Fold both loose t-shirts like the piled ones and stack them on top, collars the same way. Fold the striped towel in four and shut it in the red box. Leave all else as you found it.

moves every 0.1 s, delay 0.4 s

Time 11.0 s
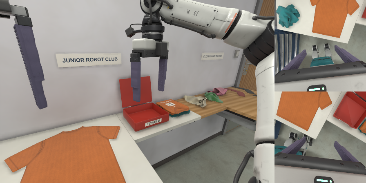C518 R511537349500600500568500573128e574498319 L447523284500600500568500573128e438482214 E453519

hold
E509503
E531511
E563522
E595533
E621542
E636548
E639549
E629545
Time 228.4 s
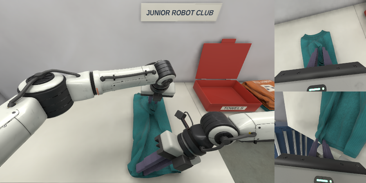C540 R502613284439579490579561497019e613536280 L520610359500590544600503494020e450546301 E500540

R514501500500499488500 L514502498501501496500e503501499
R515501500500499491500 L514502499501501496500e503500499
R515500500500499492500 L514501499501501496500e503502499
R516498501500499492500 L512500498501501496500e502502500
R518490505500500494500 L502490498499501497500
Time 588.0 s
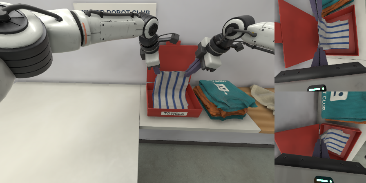C540 R561581377479588542490541409003e609526282 L524578379529586543502544410002e452516297 E500540

R500483484494499500500 L500483484497500501500e496487493
R499481483493499500500 L499481483497500501500
R499481483492499499500 L499481483497501501500
R499482483492499499500 L499482484497501501500
R499482483492499499500 L500482484496500501500
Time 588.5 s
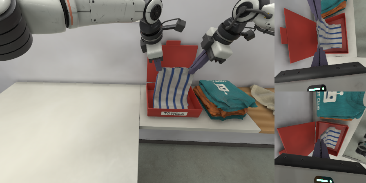C540 R560571369478592532492531405003e609522281 L524568370527588539501541409002e449507294 E500540

R499481484492500500500 L500481483496500501500
R499479486492500500500 L499479485
R500477488492499499500 L499477488498500500500e500488492
R499476489492499499500 L499476489497500500500
R499477490493499499500 L500478490
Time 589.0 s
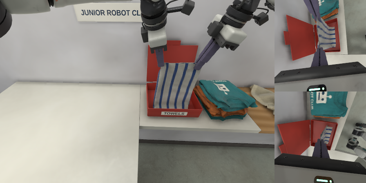C540 R559560358478596517494516402003e605515282 L524557360526591533500534406002e448500290 E500540

R500487494496499499500 L501487494499500500500
L500496498499500500500
R501501500499500500500
hold
L500500500
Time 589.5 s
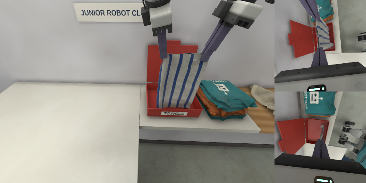C540 R559548353479598504495503400003e598510284 L523546354526592530499531405002e448495287 E500540

hold
R500500500
hold
hold
hold
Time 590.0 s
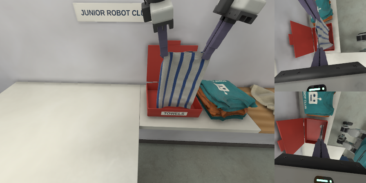C540 R559547352479598503495502400003e597510285 L523544353526592529499530405002e448495287 E500540

hold
hold
hold
hold
R500499501499500496500 L500499501499500499500
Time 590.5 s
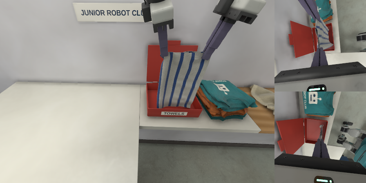C540 R559547352479598503495502400003e597510285 L523545353526592529499530405002e448495287 E500540

R500498502498500492500 L500499502
R498498503497500491500 L500499503499501499500
R499499503497500490500 L501498503499501498500
R500499503498500490500 L501498503498500498500
R500498502498500491500 L500498502
L500499501499500499500
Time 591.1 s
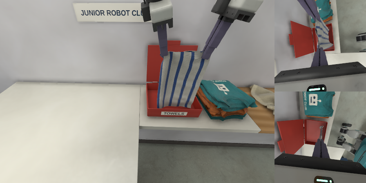C540 R559547352485599501495501400003e594508286 L523544354526592528500529404002e449496288 E500540

hold
hold
hold
hold
hold
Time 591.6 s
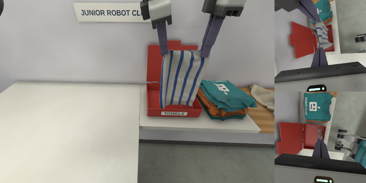C540 R559546354500600497495497400003e583506290 L524543355529592526499527404002e450497289 E500540

hold
hold
hold
hold
hold
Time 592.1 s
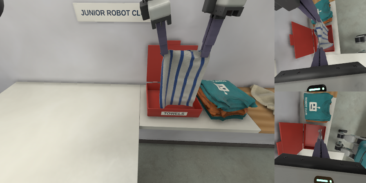C540 R559546354500600497495497400003e583506290 L524543355529592526500527404002e449497289 E500540

hold
R500491498505500503500 L500491497501500501500
R500481495511500507500e534491479 L500481494501500502500
R501476492514500509500 L500476492501500503500
R501478491514500509500 L500478491501500503500
R499486487510500507500 L499487487e498487491
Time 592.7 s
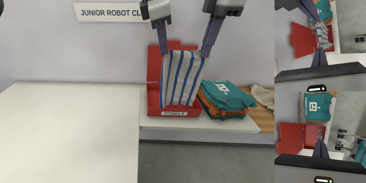C540 R559546353499600498495498400003e583506289 L523543355529592526500527404002e449497289 E500540

R499494481506500505500 L499494481
R499498478505500504500 L498497478
R499498477505500504500 L499498477500500501500
R499498477505500504500 L499498477
R499498478505500503500 L499499478499499501500
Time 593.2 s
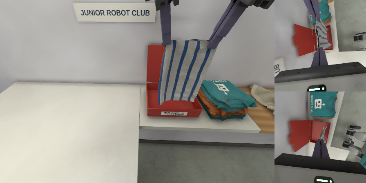C540 R559536348486597521494520402003e602503277 L523533349525593528499529404002e452492284 E500540

R499501482502500502500 L499502482
R499506486500499502500 L499505486e492494494
R500508488 L499507488e492494494
R500509489500500501500 L499509488
R500512493 L500513493
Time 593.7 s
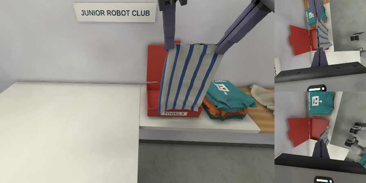C540 R558535336480593531492530405003e616507266 L522532337524593528499529404002e444486281 E500540

R500517498 L500518498
R500520501 L500520501
R500520501 L500520500
R500520500 L500520499
R500519500 L500518500e498502501
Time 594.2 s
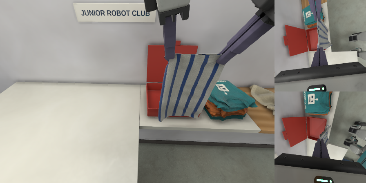C540 R558542330478593530492529405003e621512262 L522539332524593528499529404002e440485279 E500540

R500512499e503502496 L500511500
hold
hold
hold
hold
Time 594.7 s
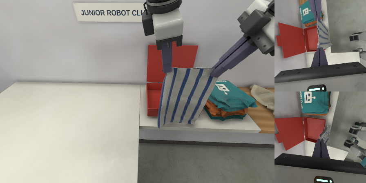C540 R558552330478593530492529405003e623516260 L522549332524593527499528404002e438486281 E500540

hold
hold
hold
hold
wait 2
R501500508 L500501508
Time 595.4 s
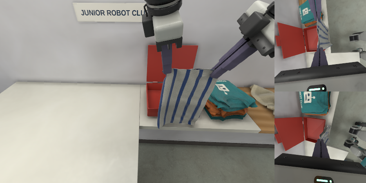C540 R558551330478593530492529405003e623515260 L522549332524593527499529404002e438486281 E500540

R501501516 L500501516
R501502519 L501502519
R501501518 L501501518
R501501517 L501501516501500500500
R500502516501500500500 L501502516
R500503515 L500503516502500500500
R501503515502500500500 L500503515e505504502
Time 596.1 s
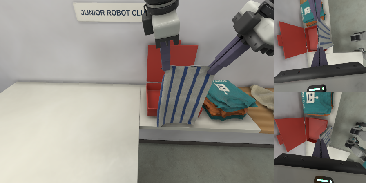C540 R559552336478593530492529405003e621515263 L523549338524593527499528404002e440489283 E500540

R501503515 L501502514e507504502
R501503515 L501503514501500500500e507506504
R501507514501501500500 L500508514e504507505
R500511513 L501511513501500499500e503508506
R500513512501500500500 L501512513e502508505
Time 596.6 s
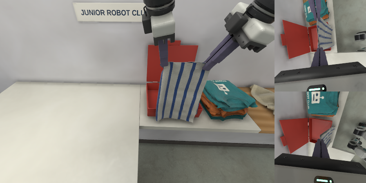C540 R559553345478592531492530405003e618515268 L523550347524593529499530405002e444492286 E500540

R501513512502500500500 L501513513501500499500
R501513512 L501513512
R501512512 L500513512502500500500
R500513512501500500500 L500512513
R500513512 L501513512501499499500
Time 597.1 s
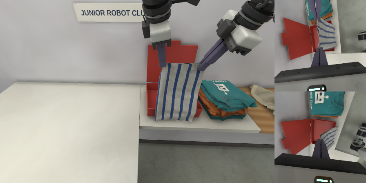C540 R559558353478592533492531405003e616516271 L523555354525592530499531405002e446497289 E500540

R501513512502500500500 L501513512
R501512512 L500512511501500499500
R501507507 L500507507
R500502502
hold
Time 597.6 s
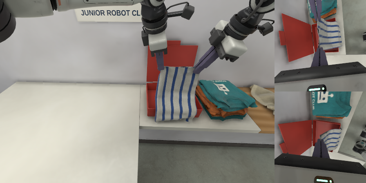C540 R560566360478591535492534406003e614520275 L524563362525591532500533406002e449503292 E500540

hold
L500500500
hold
R500500501 L500500501
R500502505501500500500 L500502505501500500500
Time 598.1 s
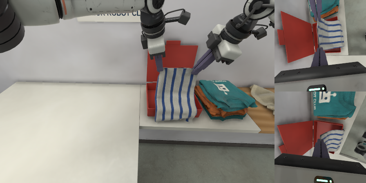C540 R560568362478591535492534406003e614521275 L524565363526591533500534406002e449505293 E500540

R500505510502501500500 L501505510502500500500
R501506513502501500500 L501506513503500499500
R501506513502500500500 L500506513503500499500
R501506513503500500500 L500506513503499499500
R500505513 L501506512503499499500
R501505513503500500500e495499504 L501506512503500499500e504504502
R500505512 L501505512503500500500e506503500
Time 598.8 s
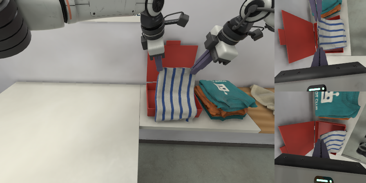C540 R560570366478590537491536407003e613521277 L524567367526590535500536407002e450507294 E500540

R501503507502501500500 L500502507
hold
hold
L500500500
hold
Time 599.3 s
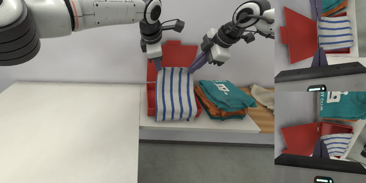C540 R560573373478589541491540409003e611522279 L524570374527588540501541409002e452510295 E500540

R500499500 L500499501
R500494502 L500495502502500499500
R500490504501500500500 L501490503503500499500
R499488504 L500488504503500499500
R500488505502500500500 L500488505503500499500
R500487505502500500500 L500488505503499499500
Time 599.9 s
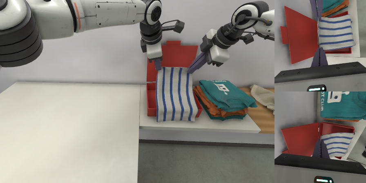C540 R560573373479588542490541409003e610522280 L524570375527587540501542409002e452510295 E500540

R500488504502500500500 L501488504503499499500
R500493502 L501493502
L500498501
hold
hold
